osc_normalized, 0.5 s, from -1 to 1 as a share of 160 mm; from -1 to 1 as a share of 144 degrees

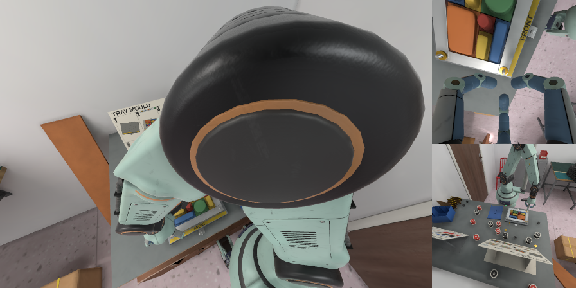R 180 301 922, 0 0 -100, -97 24 0, 28, tips 0 -22 133, 19 11 133, -19 11 133. Base. Head -25 52. Camera 40 178 1521, 56 -26 -79, -42 -91 0

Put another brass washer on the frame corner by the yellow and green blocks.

[0.003, -0.002, 0.034, -0.002, 0.001, 0.000, 0.61, 0.000, 0.000, 0.000, 0.000, 0.000, 0.000, 0.000, 0.000, 0.000, 0.000, 0.000, 0.000, 0.000, 0.000]
